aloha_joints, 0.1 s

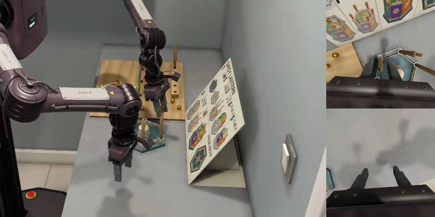R joints 65 45 -86 86 -75 -16 140, 481 -232 95, -1 0 -100, -19 -98 0, 64. L joints 74 32 -102 85 -56 -21 123, 541 118 95, 25 -7 -96, -28 -96 -1, 34. Torso joints 850. Base. Camera 768 -1345 1123, -12 82 -57, 98 18 4
[1.295, 0.556, -1.772, 1.490, -0.978, -0.365, 2.144, 0.31, 1.135, 0.778, -1.499, 1.499, -1.306, -0.284, 2.438, 0.58, 0.850, 0.000, 0.000, 0.000]

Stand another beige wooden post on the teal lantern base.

[1.296, 0.556, -1.771, 1.489, -0.978, -0.364, 2.144, 0.31, 1.135, 0.778, -1.499, 1.499, -1.306, -0.284, 2.438, 0.58, 0.850, 0.000, 0.000, 0.000]
